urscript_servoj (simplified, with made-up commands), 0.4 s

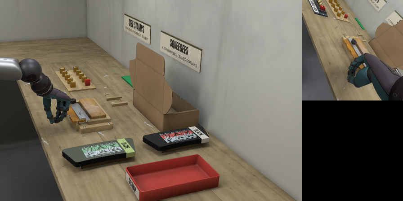R joints 74 73 81 99 -52 47 -38, 534 -97 47, 0 -1 -100, 65 76 -1, 19, tips 15 30 125, 24 62 125, 6 65 125, -11 43 56, -22 42 51. Torso joints 606. Base. Camera 684 -1385 631, 14 92 -37, 99 -13 4
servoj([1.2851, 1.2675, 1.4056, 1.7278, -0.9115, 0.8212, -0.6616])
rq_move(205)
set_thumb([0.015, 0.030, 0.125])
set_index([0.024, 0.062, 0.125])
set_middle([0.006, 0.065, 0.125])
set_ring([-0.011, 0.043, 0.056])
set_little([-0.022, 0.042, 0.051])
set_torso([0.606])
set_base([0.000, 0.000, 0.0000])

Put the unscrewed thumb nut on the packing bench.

servoj([1.2935, 1.2775, 1.3339, 1.7734, -0.9637, 0.7140, -0.5959])
rq_move(243)
set_thumb([0.015, 0.039, 0.122])
set_index([0.023, 0.061, 0.124])
set_middle([0.005, 0.057, 0.121])
set_little([-0.021, 0.041, 0.052])
set_base([0.000, 0.000, -0.0001])
